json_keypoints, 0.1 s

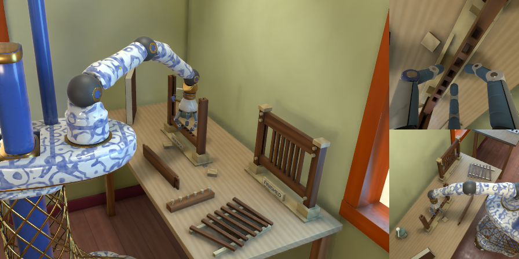R 534 365 798, -5 4 -100, 99 14 -4, 46, tips 0 -31 146, 27 15 147, -27 15 147. Base. Camera -12 -1296 1635, 30 85 -44, 95 -32 4
{"arm": {"points": [540.2, 360.8, 917.9, 501.8, 360.9, 799.6, 566.9, 369.8, 796.7], "thumb": [0.0, -31.2, 146.4], "index": [26.8, 15.3, 146.6], "middle": [-26.5, 15.5, 146.5]}, "base": [0.0, 0.0, 0.000]}

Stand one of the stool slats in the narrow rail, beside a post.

{"arm": {"points": [533.9, 356.8, 932.6, 495.9, 354.6, 814.2, 560.6, 364.0, 811.4], "thumb": [0.0, -31.0, 146.3], "index": [26.6, 15.3, 146.5], "middle": [-26.5, 15.3, 146.6]}, "base": [0.0, 0.2, 0.000]}
